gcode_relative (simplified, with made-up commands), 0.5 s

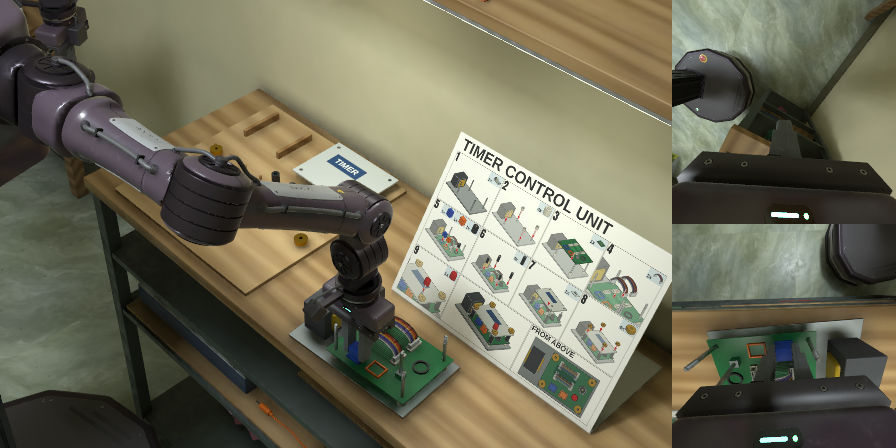R 278 -584 47, 0 0 -100, 11 99 0, 21. L 455 250 136, 0 0 -100, 96 29 -1, 0. Base. Camera -637 -1239 1307, 59 45 -66, 60 -80 0

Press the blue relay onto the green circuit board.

T1 G91 G1 X-0.7 Y0.5 Z1.1 A0.0 B0.0 C0.0 S0.0
T2 G91 G1 X-0.9 Y0.3 Z0.4 A0.0 B0.0 C0.0 S0.1
